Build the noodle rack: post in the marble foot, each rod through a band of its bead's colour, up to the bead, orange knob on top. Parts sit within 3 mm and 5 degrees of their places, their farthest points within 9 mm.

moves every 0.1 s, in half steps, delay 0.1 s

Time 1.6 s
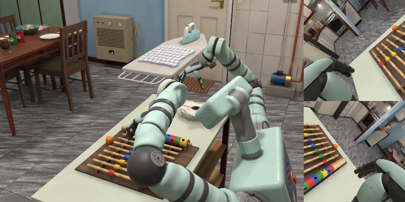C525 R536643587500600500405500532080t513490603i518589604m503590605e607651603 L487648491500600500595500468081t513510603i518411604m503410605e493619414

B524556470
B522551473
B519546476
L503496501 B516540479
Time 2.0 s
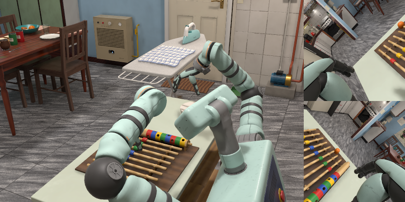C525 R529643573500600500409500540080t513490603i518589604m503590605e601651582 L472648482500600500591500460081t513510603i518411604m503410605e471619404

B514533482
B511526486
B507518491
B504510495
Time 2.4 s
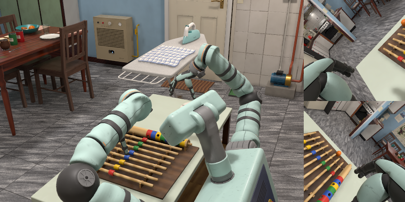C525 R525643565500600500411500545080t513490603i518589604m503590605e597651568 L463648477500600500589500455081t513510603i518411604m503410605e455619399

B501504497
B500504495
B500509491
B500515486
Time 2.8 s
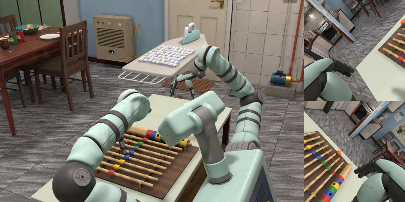C525 R527644565500600499412500547080t513490603i518589604m503590605e597651565 L463648478500600500588500453081t513510603i518411604m503410605e453619399

B500520480
B500526475
B501531470
B501536465
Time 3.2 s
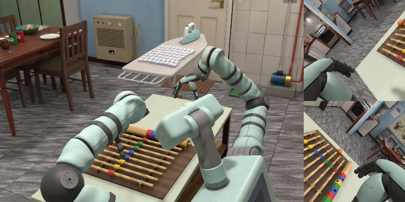C525 R530643558500600500415500552080t513490603i518589604m503590605e600651557 L461648475500600500585500448081t513510603i518411604m503410605e448619397

B501540460
B502544456
B502549453
B502553449
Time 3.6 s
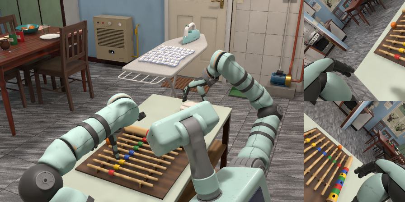C525 R537643547500600500422500562080t513490603i518589604m503590605e606651538 L458648473500600500578500438081t513510603i518411604m503410605e436619398

B503556445
B504559442
B504563438
B504565436
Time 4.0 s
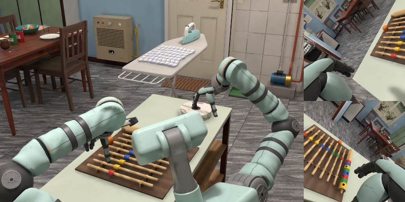C525 R544643529500600500434500575080t513490603i518589604m503590605e610651510 L453648470500600500566500425081t513510603i518411604m503410605e419619400

R499496496 B504568434
B504569432
B504571430
B504572430
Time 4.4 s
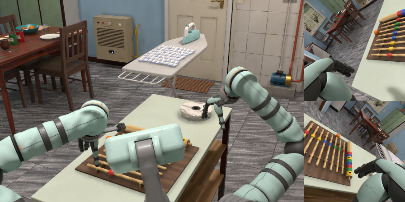C525 R548643507500600500451500587080t513490603i518589604m503590605e609651475 L447648468500600500549500413081t513510603i518411604m503410605e400619406

B505573429
B505573428
B505573428
B505573429
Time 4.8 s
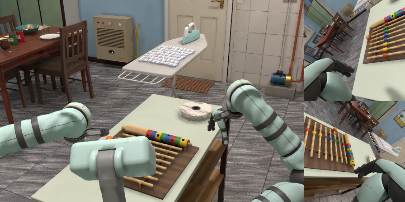C525 R546643481500600500473500596080t513490603i518589604m503590605e596651430 L439648467500600500527500404081t513510603i518411604m503410605e376619420

B505572430
B504570431
B504569432
B504567434
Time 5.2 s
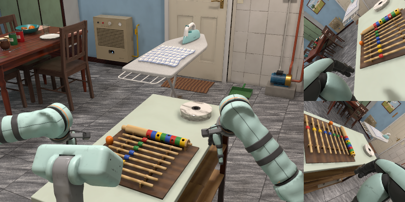C525 R541643461500600500492500600080t513490603i518589604m503590605e583651406 L433648468500600500508500400081t513510603i518411604m503410605e364619432

B504565437
B504562440
B503559442
B503555445
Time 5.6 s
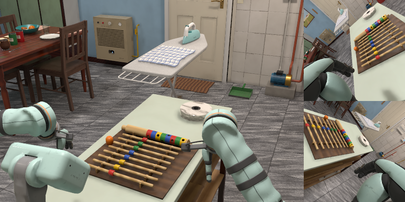C525 R532643443500600500511500599080t513490603i518589604m503590605e562651380 L427648470500600500489500401081t513510603i518411604m503410605e352619448

B502551449
B502548453
B502544458
B502539462
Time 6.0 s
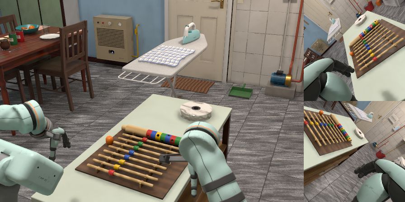C525 R522643429500600500526500597080t513490603i518589604m503590605e542651361 L423648472500600500474500404081t513510603i518411604m503410605e346619462

B501534466
B501529471
B500524476
B500519481
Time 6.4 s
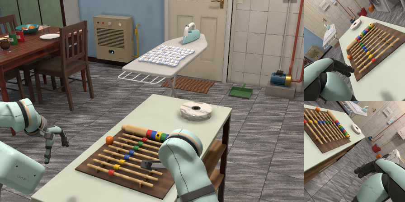C525 R515643422500600500536500593080t513490603i518589604m503590605e527651352 L421648474500600500464500407081t513510603i518411604m503410605e342619473

B500514487
B500509492
hold
B500503497
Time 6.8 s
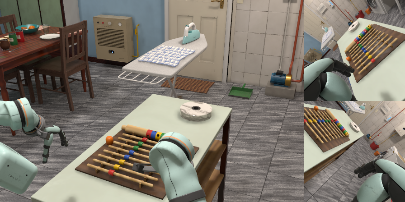C525 R512643419500600500539500592080t513490603i518589604m503590605e520651348 L420648475500600500461500408081t513510603i518411604m503410605e341619477

B500507493
B500513487
B501518481
B501523476
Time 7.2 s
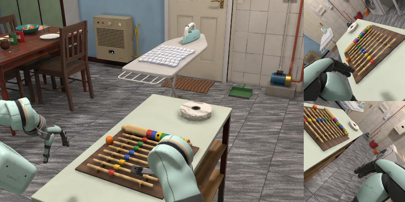C525 R511644416499600500542500591080t513490603i518589604m503590605e516651346 L420648475500600500458500409081t513510603i518411604m503410605e341619479

B501529471
B501534466
B501538462
B501542457
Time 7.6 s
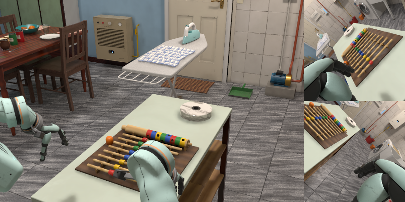C525 R503643410500600500550500587080t513490603i518589604m503590605e503651340 L418648477500600500450500413081t513510603i518411604m503410605e340619488

B502546453
B503550449
B503555445
B503558441
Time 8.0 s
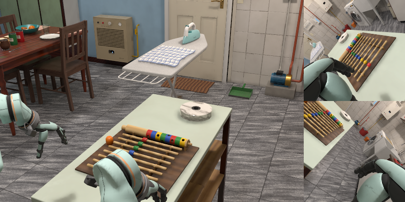C525 R490643401500600500562500578080t513490603i518589604m503590605e481651332 L416648480500600500438500422081t513510603i518411604m503410605e340619502

B503561438
B503564435
B504566433
B505568431
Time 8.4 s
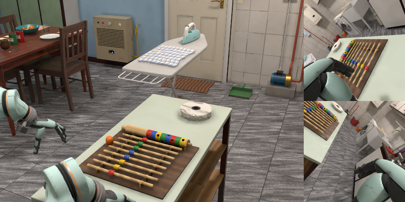C525 R470643393500600500576500565080t513490603i518589604m503590605e449651327 L413648484500600500424500435081t513510603i518411604m503410605e343619520

B505570429
B505572427
B505573426
B505573426
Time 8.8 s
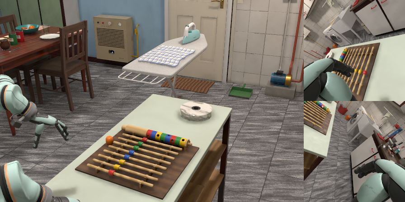C525 R448643389500600500589500546080t513490603i518589604m503590605e413651329 L412648491500600500411500454081t513510603i518411604m503410605e351619540

B505573425
B505572426
B505572426
B505572427
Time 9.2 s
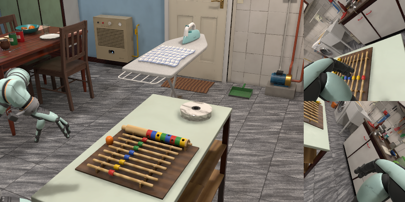C525 R423643389500600500597500525080t513490603i518589604m503590605e376651338 L412648496500600500403500475081t513510603i518411604m503410605e364619559

B504571429
B504569430
B504566432
B504564435
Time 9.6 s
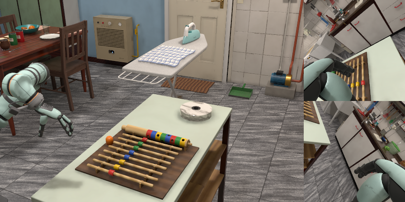C525 R401643395500600500600500503080t513490603i518589604m503590605e343651356 L413648503500600500400500497081t513510603i518411604m503410605e380619573

B504561438
B503558441
B503555444
B503551448
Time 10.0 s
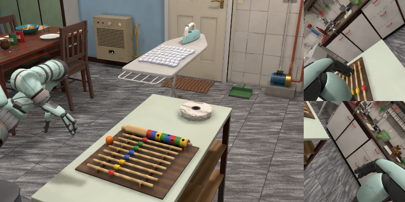C525 R381643405500600500598500482080t513490603i518589604m503590605e314651382 L415648507500600500402500518081t513510603i518411604m503410605e400619585

B502547452
B501543456
B501539461
B501534466
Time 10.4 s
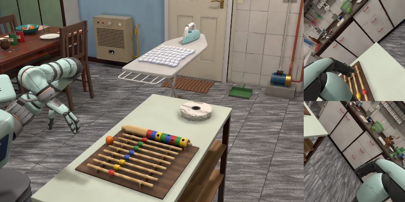C525 R371643413500600500596500470080t513490603i518589604m503590605e302651396 L417648510500600500404500530081t513510603i518411604m503410605e410619588

B501529470
B501524475
B501519481
B500514486
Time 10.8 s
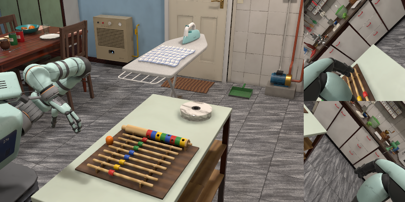C525 R364643419500600500593500462080t513490603i518589604m503590605e294651409 L419648512500600500407500538081t513510603i518411604m503410605e419619590

B500508491
hold
hold
hold
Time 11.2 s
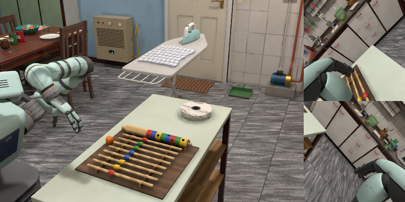C525 R362643420500600500592500460080t513490603i518589604m503590605e291651413 L419648512500600500408500540081t513510603i518411604m503410605e422619591

hold
hold
hold
B501505499
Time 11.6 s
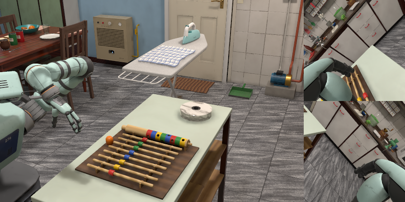C525 R362643420500600500592500460080t513490603i518589604m503590605e291651413 L419648512500600500408500540081t513510603i518411604m503410605e422619591

B503514498
B506524498
B508533497
B510542495
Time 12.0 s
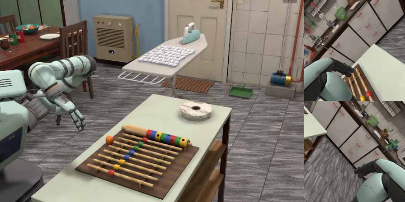C525 R366644425500600501592500460080t513490603i518589604m503590605e294651418 L423648517500600500408500540081t513510603i518411604m503410605e426619595

B512549494
B513555494
B514560494
B515563494
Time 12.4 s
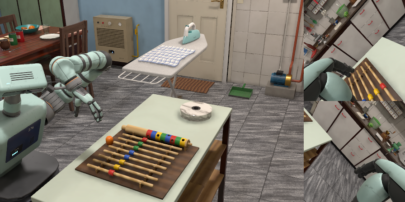C525 R378644443500600500591500458080t513490603i518589604m503590605e305651436 L436648534500600500409500542081t513510603i518411604m503410605e439619611

B516565493
B516565493
B515564493
B514561494
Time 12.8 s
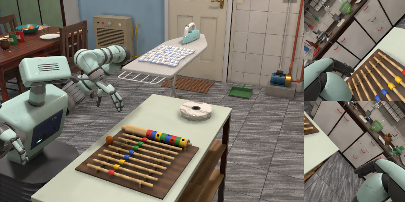C525 R396643468500600500590500456080t513490603i518589604m503590605e324651465 L456648557500600500410500544081t513510603i518411604m503410605e463619636

B514557494
B513551495
B511544495
B508536496
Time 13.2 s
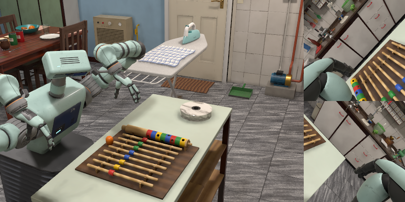C525 R407643484500600500589500455080t513490603i518589604m503590605e334651479 L469648572500600500411500545081t513510603i518411604m503410605e475619649

B506528497
B504518498
B502508499
hold
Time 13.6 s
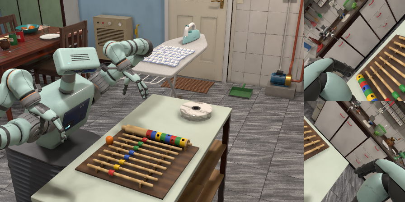C525 R413643493500600500589500454080t513490603i518589604m503590605e341651490 L476648580500600500411500546081t513510603i518411604m503410605e484619658

hold
hold
hold
hold
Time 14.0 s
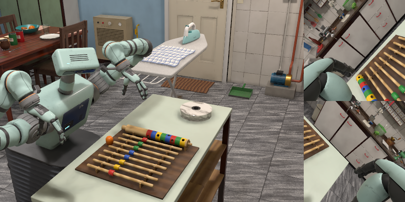C525 R412644491500600500589500454080t513490603i518589604m503590605e341651490 L475648579500600500411500546081t513510603i518411604m503410605e484619658

R499494504 L499494504
R495486504e496488501 L497486503e491484505
R493474504499500498500e493474504 L495474504499500498500e483464512
R492462507e486460509 L494462506e479452513
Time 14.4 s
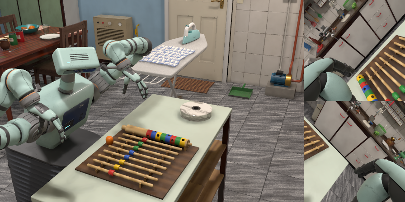C525 R413642491500600500589500454080t513490603i518589604m503590605e341651490 L476646579500600500411500546081t513510603i518411604m503410605e483617658

R494456508e484448509 L494456506e478448511
R497448505e485440511 L497450505e476444510
R499444503e487436512 L499448504e478444509
R499450503e485440511 L501450502e481448506
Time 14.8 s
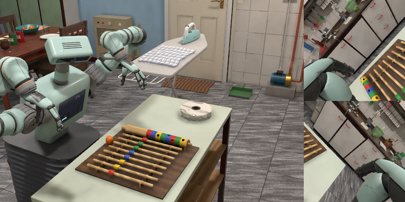C525 R411631492500600500589500454080t513490603i518589604m503590605e338640492 L474636580501600500411501546081t513510603i518411604m503410605e477605662

R499454503499500498500e483442512 L501454502e485452505
R499458503e483444512 L499458503e487454504
R499458504e485442511 L499458503e487456504
R499458504e485442511 L499460503e487456504
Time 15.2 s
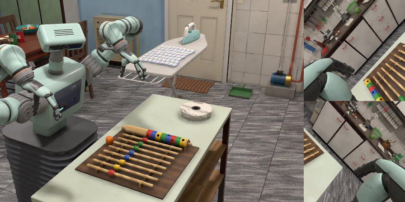C525 R411622492501600500589499454080t513490603i518589604m503590605e334627495 L474626580501600500411501546081t513510603i518411604m503410605e473593663

R499458503e485442511 L501460504e489458504
R499456503e487440512 L501456502e487456504
R501458504e487442512 L499460503e489458504
R501458504e489442512 L499460504e489460504
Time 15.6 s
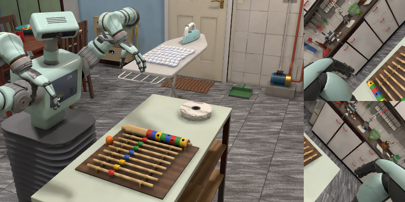C525 R412613492501600500589499454080t513490603i518589604m503590605e331614497 L474617580500600500411500546081t513510603i518411604m503410605e469583664

R499460503e489444512 L501460504e490460503
R499458503e489440512 L501458502e490458501
R499456503e490436514 L501458502e490458501
R499456503500500500500e490436514 L501458502e490456501
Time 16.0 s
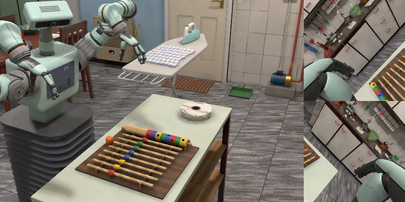C525 R412604492501600500589499454080t513490603i518589604m503590605e328601500 L475608580500600500411500546081t513510603i518411604m503410605e467573665

R501456502e490434516 L501456502e490456501
R501452502e491430518 L501454504e487456500
R501456504e493436517 L501460504e490460501
R501462504e494442514 L501464502e493464498
